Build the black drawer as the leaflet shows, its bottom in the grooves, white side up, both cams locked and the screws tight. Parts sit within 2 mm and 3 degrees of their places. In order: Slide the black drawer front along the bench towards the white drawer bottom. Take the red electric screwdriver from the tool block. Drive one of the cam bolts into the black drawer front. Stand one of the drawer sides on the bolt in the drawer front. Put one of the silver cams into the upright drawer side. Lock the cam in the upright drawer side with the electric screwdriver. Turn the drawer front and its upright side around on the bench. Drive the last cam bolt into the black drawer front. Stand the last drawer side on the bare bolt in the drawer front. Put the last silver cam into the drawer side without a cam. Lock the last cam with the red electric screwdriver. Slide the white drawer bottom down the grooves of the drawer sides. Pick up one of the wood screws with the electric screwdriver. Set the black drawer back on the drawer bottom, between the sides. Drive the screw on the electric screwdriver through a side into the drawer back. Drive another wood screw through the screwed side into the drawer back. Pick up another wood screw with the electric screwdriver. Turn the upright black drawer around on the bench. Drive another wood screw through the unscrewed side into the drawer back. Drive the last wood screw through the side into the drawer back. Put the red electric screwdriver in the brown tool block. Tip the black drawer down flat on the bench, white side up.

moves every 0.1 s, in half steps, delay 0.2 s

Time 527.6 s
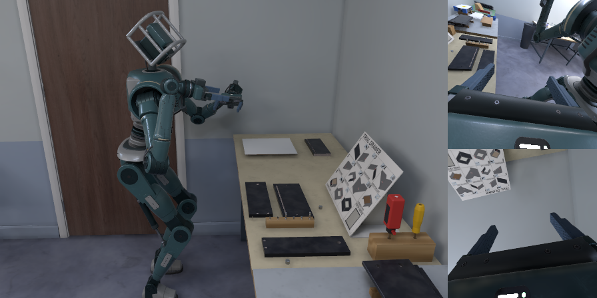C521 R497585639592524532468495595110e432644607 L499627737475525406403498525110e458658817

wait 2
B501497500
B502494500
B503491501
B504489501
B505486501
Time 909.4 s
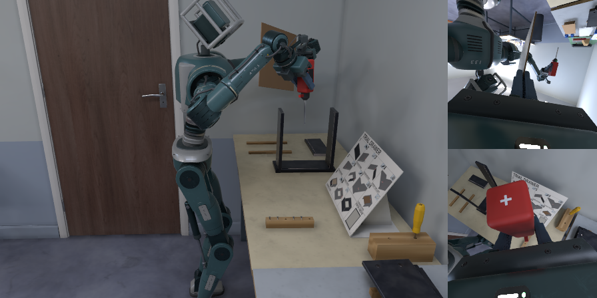C521 R567568581556572541563496422042e478576544 L575566704443533425575484436002e545572780

L522492482512512469500
L523492484515514470500
L521490485516514471500
L521488485515512470500
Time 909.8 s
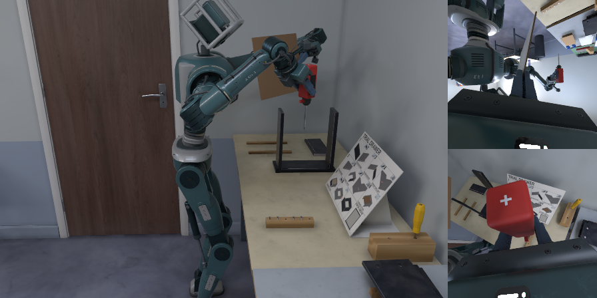C521 R567569578557571542559500419042e477576544 L579564700447554435564475427002e549563770

L521488488515512470500
L523488491515512470500
L524488493515512470500
L524486493515510470500
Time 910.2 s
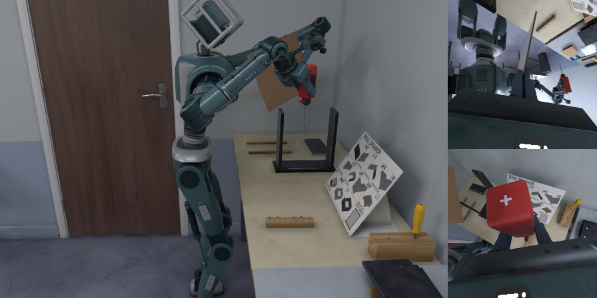C521 R567569578557571542559500419042e477576544 L584562698456574449550472418002e551554761

L524484495515510470500e489448471
L523482498515510470500e485446476
L522480499515510470500
L521482502515510470500
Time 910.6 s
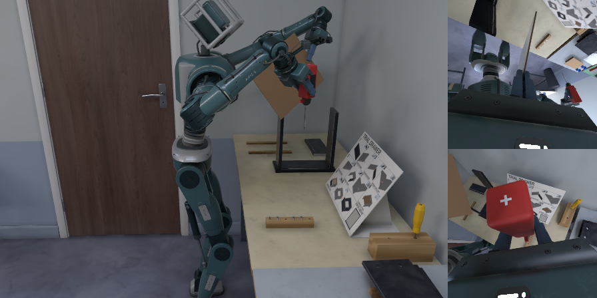C521 R567569578557571542559500419042e477576544 L589559697472588462536473411002e549544755

L521480505515510470500
L519478506514510468500
L517476507516510467500
L517474510517508468500
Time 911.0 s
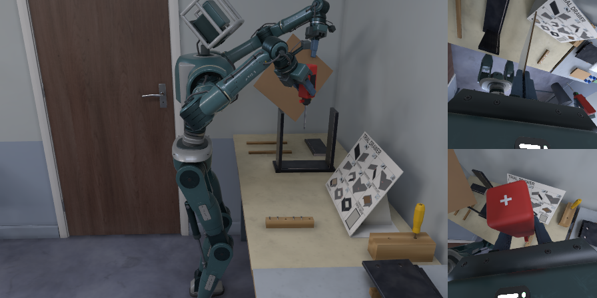C521 R567569578557571542559500419042e477576544 L594555697491596475523478405002e547538752

L518472512515508470500
L515474514514508468500
L514472517516508467500
L512470521516506467500
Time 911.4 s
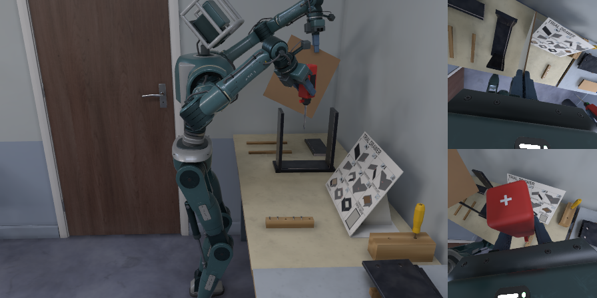C521 R567569578557571542559500419042e477576544 L598550699514598487512485402002e543533753

L511476519516506467500
L512486516515506470500
L506510513511506480500
L502532506506504491500
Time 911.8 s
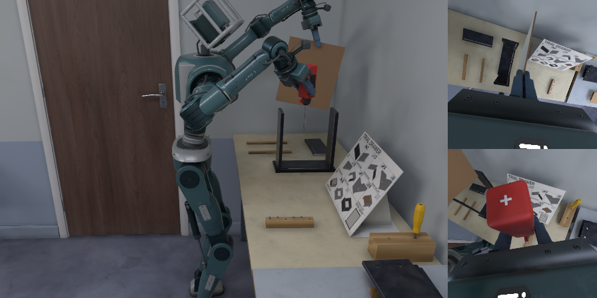C521 R567569578557571542559500419042e477576544 L601545703538592498504496400002e539529758

L500530503
L501512502
L498500501500500500500
L497498500
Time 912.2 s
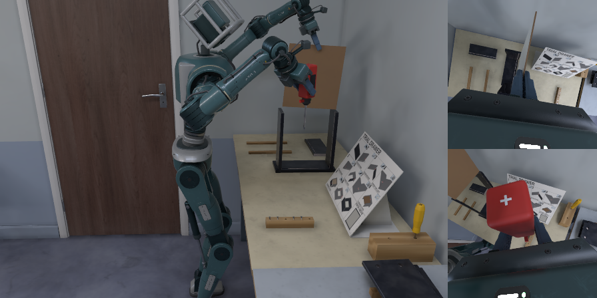C521 R567569578557571542559500419042e477576544 L602549704545590501502500400002e539531761

hold
hold
hold
L500500500500500497500
hold
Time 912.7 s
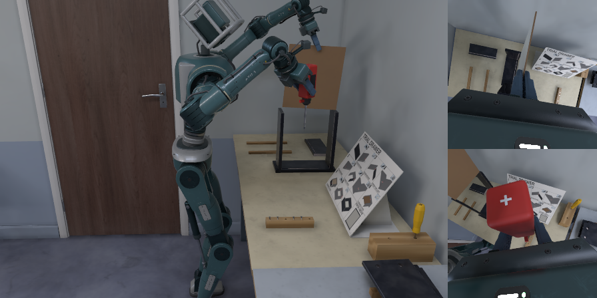C521 R567569578557571542559500419042e477576544 L602549704545589501502500400002e539531762

R498496501 L498498501500500500500
hold
hold
hold
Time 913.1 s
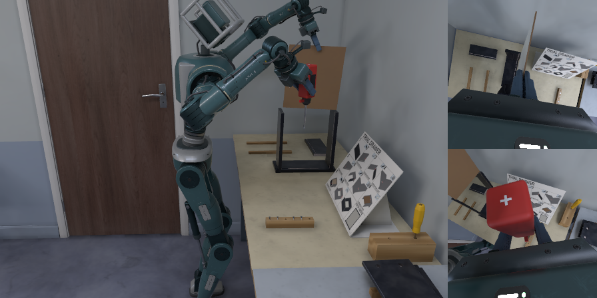C521 R567569578557571542559500419042e477576544 L602549704545589501502500400002e539531762

L491506501500498500500
L485514503
L488516504500498500500
L494516502
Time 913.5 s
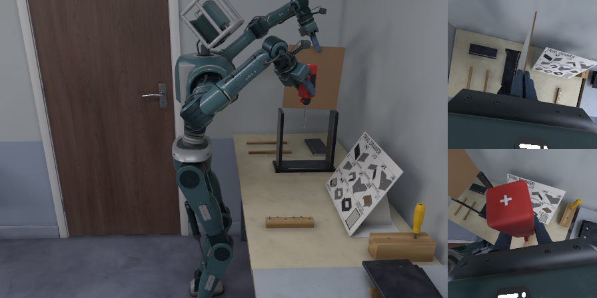C521 R567569578557571542559500419042e477576544 L600551705545589501503500400002e539532763

L498516501
L500512500
L500506500
L498502501
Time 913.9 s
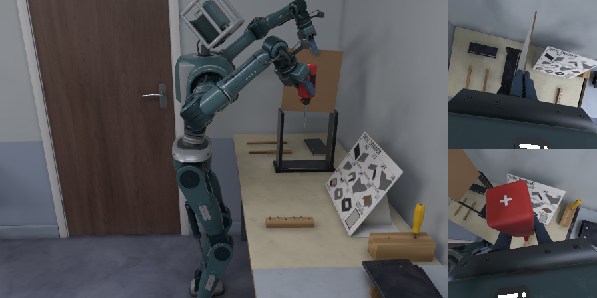C521 R567569578557571542559500419042e477576544 L600554705545589501503500400002e539533765

hold
hold
L508498501
L518496505
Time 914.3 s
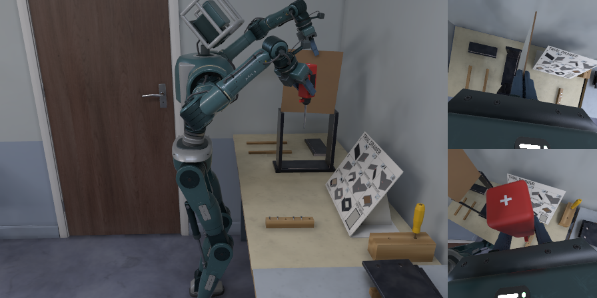C521 R567569578557571542559500419042e477576544 L600555705545589501503500400002e539533765

L520496503501500502500
L516496501
L511498502500500500500
hold
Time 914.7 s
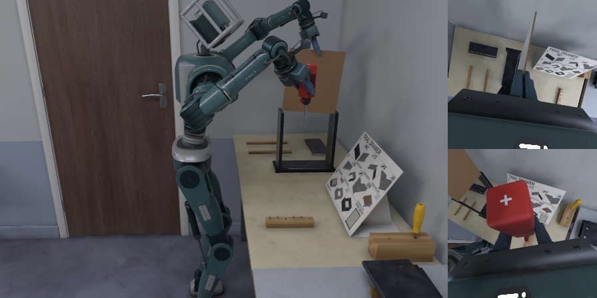C521 R567569578557571542559500419042e477576544 L603554705543590502503500400002e540533762

L503498505
L503498508
L501498509
L500500507
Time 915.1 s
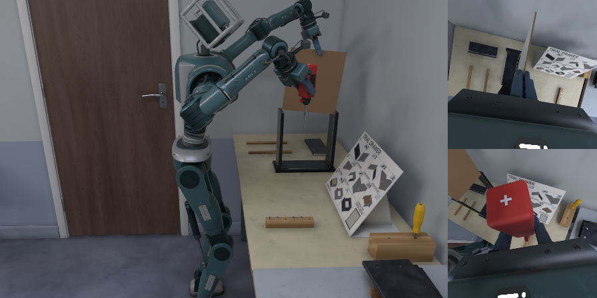C521 R567569578557571542559500419042e477576544 L604554706543590501503500400002e540534763

L500498507
L500498507
L499498508502498499500
L499500508
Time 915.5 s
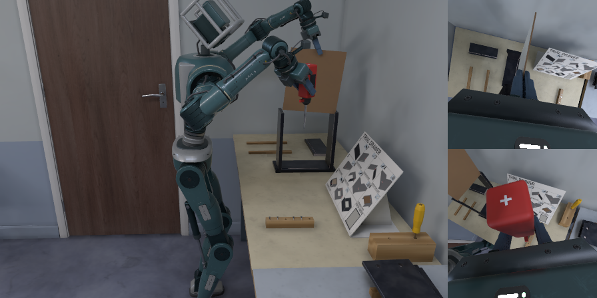C521 R567569578557571542559500419042e477576544 L604554708544590501503499400002e540534764

L496500505
L494502499503500498500
L493502493504498495500
L491502491
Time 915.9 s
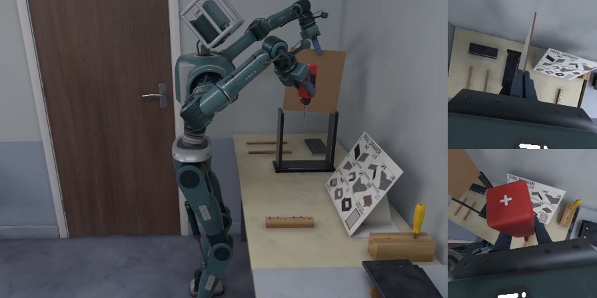C521 R567569578557571542559500419042e477576544 L604554708545589501503499400002e539534765

L490504493502496496500
L491506494
L493506497500498497500
L497506500
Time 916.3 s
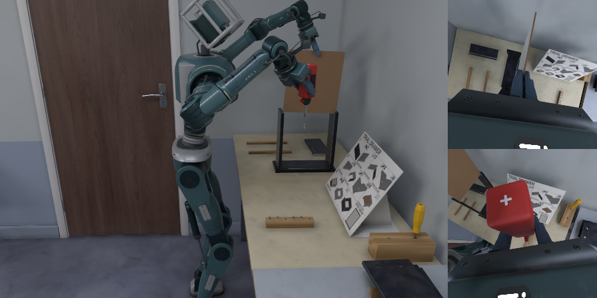C521 R567569578557571542559500419042e477576544 L602555706547588503505500400002e539534765

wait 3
L498502501
L500500503500502500500
hold
L500500503502504499500
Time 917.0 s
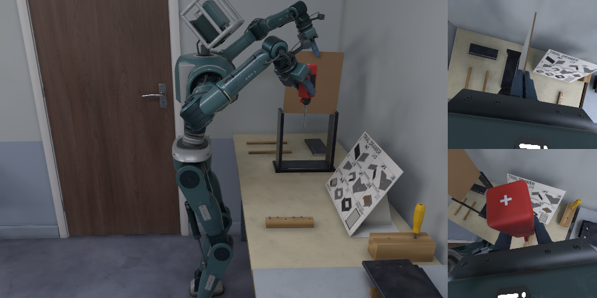C521 R567569578557571542559500419042e477576544 L601556706548588503506500400002e539534766

L500500503
L499500506502504499500
hold
L499500506500504500500
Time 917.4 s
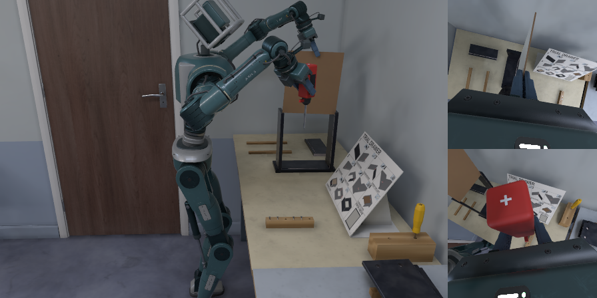C521 R567569578557571542559500419042e477576544 L601556707547588502503500400002e539534767

L501500504502504499500
L500500503502504499500
L500500503502504499500
L498500501
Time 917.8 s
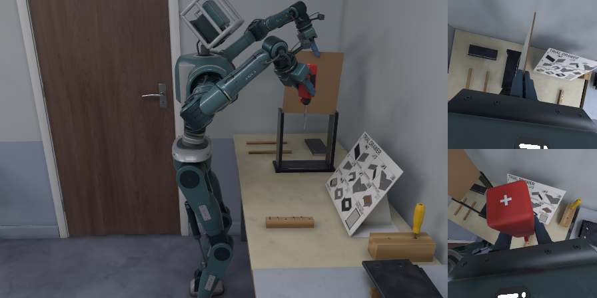C521 R567569578557571542559500419042e477576544 L602556708547588501502500400002e539535768

L499502498502502499500
L500504497502500499500
L500506497502498499500
hold
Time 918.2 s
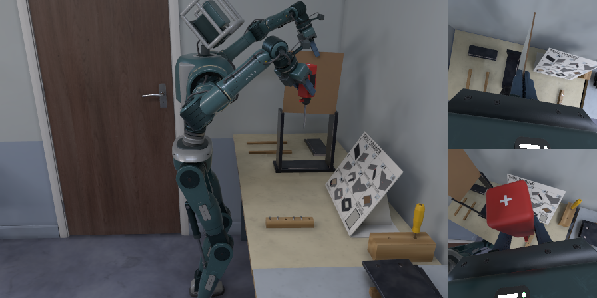C521 R567569578557571542559500419042e477576544 L601556708547588501502500400002e539535768

hold
hold
L500500500
L503496500500502500500
L503494500
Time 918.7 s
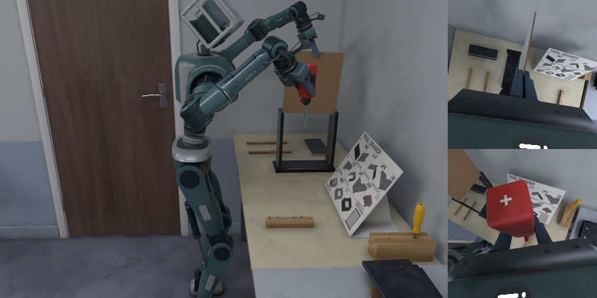C521 R567569578557571542559500419042e477576544 L602556707547588501503500400002e539535767

L503494500502500499500
L498496501500500497500
L496498501500500497500
L497500502500500497500
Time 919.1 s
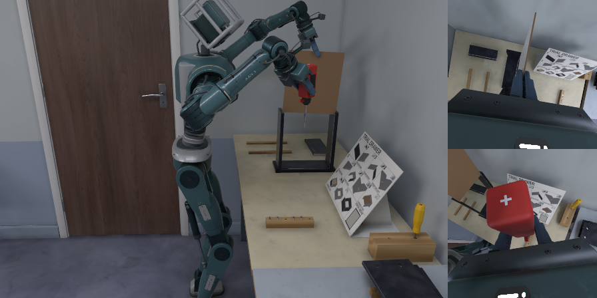C521 R567569578557571542559500419042e477576544 L602556707547588501502500400002e539535767

L498500501
L500500500
L499502498500498500500
hold
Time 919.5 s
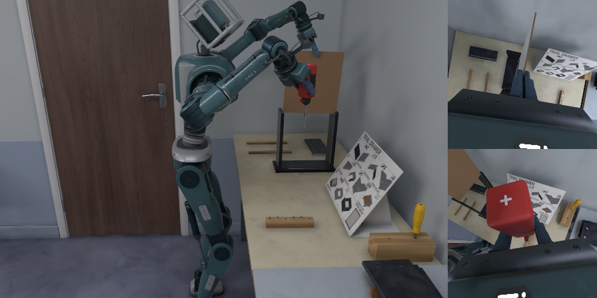C521 R567569578557571542559500419042e477576544 L602556707548588501501500400002e539535767

L500502497500496497500
L502500499500496497500
L502500499
hold
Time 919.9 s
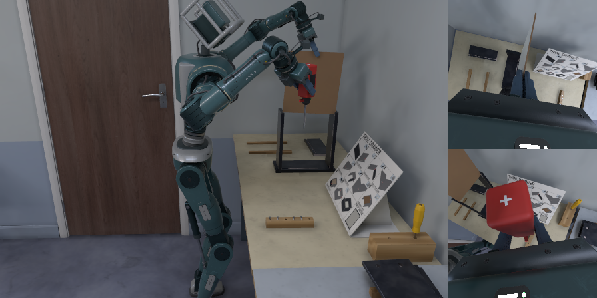C521 R567569578557571542559500419042e477576544 L601556707548588502503500400002e539534767

L500502500500498497500
hold
L500504500
L500506503500500500500
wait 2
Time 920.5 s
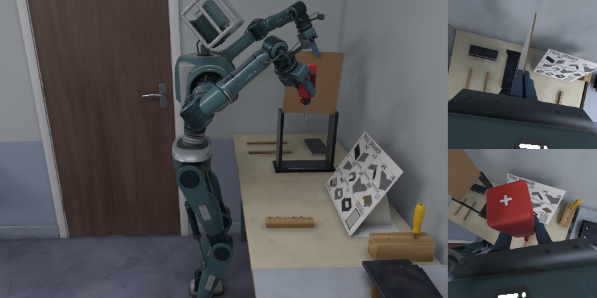C521 R567569578557571542559500419042e477576544 L602556706548588502504500400002e539534766

L501504502500500497500
hold
hold
L500500500
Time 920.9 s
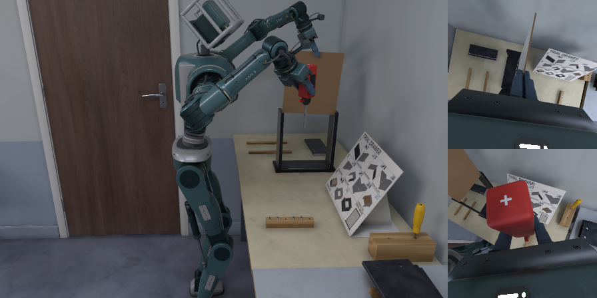C521 R567569578557571542559500419042e477576544 L602556707548588502503500400002e539535767

L502496499500500500500
L500494500
L498492501502500499500
L498494501500500497500
L500496503
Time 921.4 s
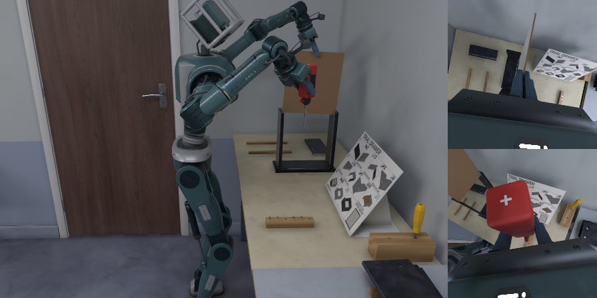C521 R567569578557571542559500419042e477576544 L602556707548588502503500400002e539534766

L503498500
L503500498
L503500498
L503498500
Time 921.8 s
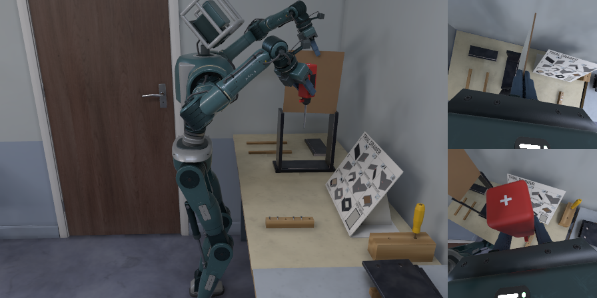C521 R567569578557571542559500419042e477576544 L602555707548587502503500400002e539534766

L504498502
hold
hold
hold
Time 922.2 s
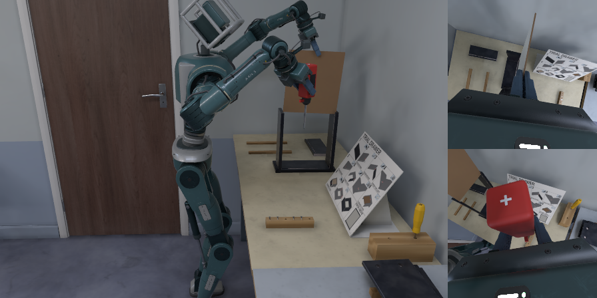C521 R567569578557571542559500419042e477576544 L603555707548588502503500400002e539534766

L498500501e492496506
L498500501501500494500
L496500501
hold
L498498501501500494500
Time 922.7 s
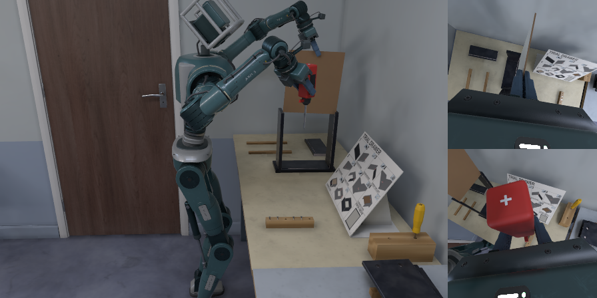C521 R567569578557571542559500419042e477576544 L602555707549587502503500400002e538534766

L497500502
hold
L498500501
L500500500500502497500
